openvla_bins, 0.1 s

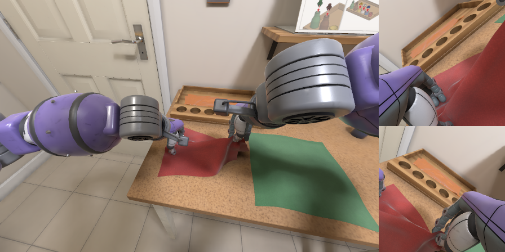R 124 32 354, 0 74 67, 16 -66 73, 0, tips 16 46 121, 26 55 125, 4 56 124, -12 51 122. L -44 67 444, 0 74 67, -29 65 -71, 35, tips 15 -23 124, 21 -74 125, 4 -74 125, -13 -72 122. Base. Head 8 42. Camera 361, 0 -74 -67

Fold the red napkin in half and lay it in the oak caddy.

128 128 128 128 128 128 0 128 128 128 128 128 128 128 128 128 128 128 128 128 128 128 128 128 128 96 129 126 128 128 129 128 128 130 128 128 129 128 128 128 128 128 128
